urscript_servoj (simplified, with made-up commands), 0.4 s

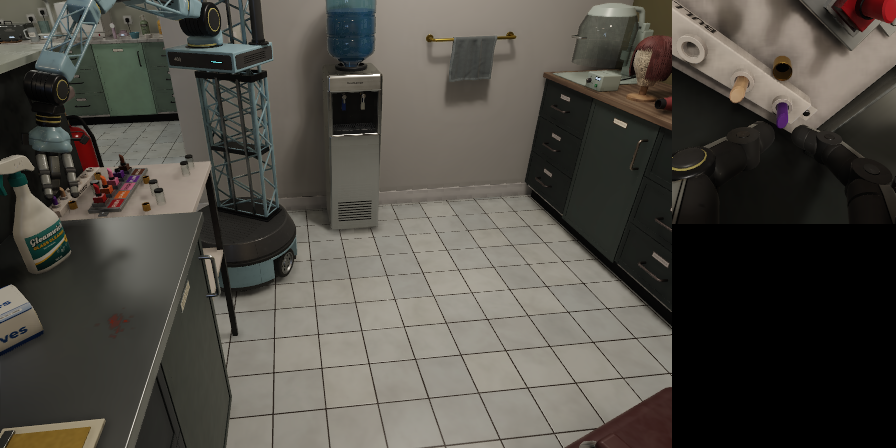R joints -7 67 8 60 -21 41 -42, 986 140 948, 25 -8 -97, 40 91 3, 15, tips 0 -21 175, 30 124 157, 0 17 177, -30 121 160. Torso joints 660. Base. Camera 1719 1396 1486, -78 -37 -50, -41 91 -2
servoj([-0.1223, 1.1728, 0.1334, 1.0410, -0.3676, 0.7232, -0.7387])
rq_move(229)
set_thumb([0.000, -0.021, 0.175])
set_index([0.030, 0.124, 0.157])
set_middle([0.000, 0.017, 0.177])
set_ring([-0.030, 0.121, 0.160])
set_torso([0.660])
set_base([0.000, 0.000, 0.0000])

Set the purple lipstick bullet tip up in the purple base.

servoj([-0.1204, 1.1819, 0.1348, 1.0284, -0.3673, 0.7278, -0.7431])
rq_move(224)
set_index([0.030, 0.124, 0.156])
set_middle([0.000, 0.020, 0.178])
set_ring([-0.030, 0.126, 0.156])
set_base([0.000, 0.000, -0.0002])
